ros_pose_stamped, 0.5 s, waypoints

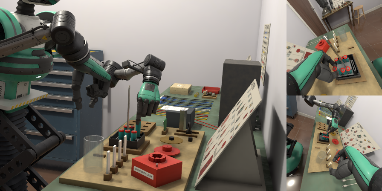R 448 -366 235, -15 8 -98, 48 88 0, 13, tips 15 27 124, 15 67 126, 7 43 74, -10 40 66, -22 39 59. L 501 -22 112, -18 -5 -98, -25 97 -1, 5, tips 15 -32 124, 16 -59 126, 7 -45 63, -10 -42 56, -22 -42 51. Base. Camera 800 -1215 438, -23 95 -19, 97 24 4
right_pose: {position: {x: 0.4480, y: -0.3664, z: 0.2345}, orientation: {x: -0.245, y: -0.966, z: -0.020, w: 0.084}}
right_gripper: {position: 0.0128}
right_thumb: {thumb_x: 0.0151, thumb_y: 0.0272, thumb_z: 0.1242}
right_index: {index_x: 0.0150, index_y: 0.0665, index_z: 0.1258}
right_middle: {middle_x: 0.0066, middle_y: 0.0433, middle_z: 0.0737}
right_ring: {ring_x: -0.0095, ring_y: 0.0400, ring_z: 0.0655}
right_little: {little_x: -0.0216, little_y: 0.0385, little_z: 0.0591}
left_pose: {position: {x: 0.5007, y: -0.0220, z: 0.1122}, orientation: {x: 0.124, y: -0.988, z: 0.016, w: 0.093}}
left_gripper: {position: 0.0050}
left_thumb: {thumb_x: 0.0153, thumb_y: -0.0324, thumb_z: 0.1241}
left_index: {index_x: 0.0156, index_y: -0.0593, index_z: 0.1258}
left_middle: {middle_x: 0.0067, middle_y: -0.0454, middle_z: 0.0631}
left_ring: {ring_x: -0.0097, ring_y: -0.0422, ring_z: 0.0563}
left_little: {little_x: -0.0217, little_y: -0.0416, little_z: 0.0512}
base: {forward: 0.0000, left: 0.0000, turn_left: 0.000}

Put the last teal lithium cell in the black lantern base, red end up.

right_thumb: {thumb_x: 0.0153, thumb_y: 0.0275, thumb_z: 0.1242}
right_index: {index_x: 0.0148, index_y: 0.0663, index_z: 0.1257}
right_middle: {middle_x: 0.0065, middle_y: 0.0434, middle_z: 0.0740}
right_ring: {ring_x: -0.0095, ring_y: 0.0400, ring_z: 0.0656}
right_little: {little_x: -0.0213, little_y: 0.0386, little_z: 0.0590}
left_pose: {position: {x: 0.5003, y: -0.0221, z: 0.0857}, orientation: {x: 0.124, y: -0.988, z: 0.016, w: 0.093}}
left_gripper: {position: 0.0000}
left_thumb: {thumb_x: 0.0169, thumb_y: -0.0443, thumb_z: 0.1204}
left_index: {index_x: 0.0177, index_y: -0.0482, index_z: 0.1224}
left_middle: {middle_x: 0.0067, middle_y: -0.0448, middle_z: 0.0634}
left_ring: {ring_x: -0.0098, ring_y: -0.0420, ring_z: 0.0568}
left_little: {little_x: -0.0212, little_y: -0.0413, little_z: 0.0515}
base: {forward: 0.0002, left: 0.0002, turn_left: 0.000}
